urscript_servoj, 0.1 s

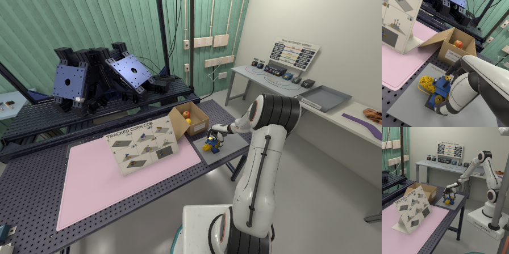R joints 18 36 107 -103 -44 93, 633 -34 79, -10 18 -98, 87 49 0, 69, tips 16 4 176, 22 127 178, 9 62 105, -14 58 94, -30 55 84. Torso joints 579. Base. Camera 24 154 848, 71 -2 -71, -3 -100 0
servoj([0.3227, 0.6270, 1.8610, -1.7966, -0.7692, 1.6307])
rq_move(125)
set_thumb([0.016, 0.004, 0.176])
set_index([0.022, 0.127, 0.178])
set_middle([0.009, 0.062, 0.105])
set_ring([-0.014, 0.058, 0.094])
set_little([-0.030, 0.055, 0.084])
set_torso([0.579])
set_base([0.000, 0.000, 0.0000])

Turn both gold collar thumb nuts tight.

servoj([0.2908, 0.5549, 1.9896, -1.6259, -0.5552, 1.5699])
rq_move(151)
set_thumb([0.023, 0.015, 0.177])
set_index([0.021, 0.121, 0.178])
set_middle([0.009, 0.062, 0.104])
set_ring([-0.015, 0.058, 0.093])
set_little([-0.030, 0.056, 0.084])
set_base([0.000, 0.000, -0.0002])
